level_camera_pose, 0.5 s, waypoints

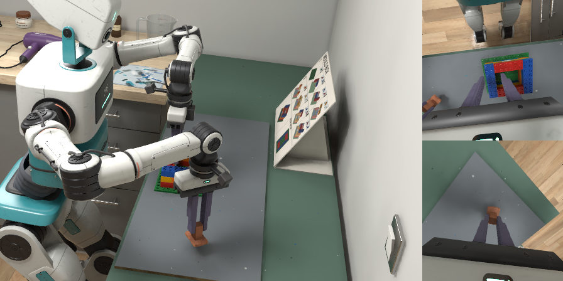R 49 942 1197, 0 100 0, -88 0 -47, 22. L -23 904 1474, 0 100 0, 8 0 100, 48. Base. Camera 1024, 4 50 87, 100 -9 0
R512735549500600500412500453022 L494726619500600500508500600048 B500500500

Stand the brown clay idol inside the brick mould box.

R509725577500600500404500471019 L500721649500600500508500600048
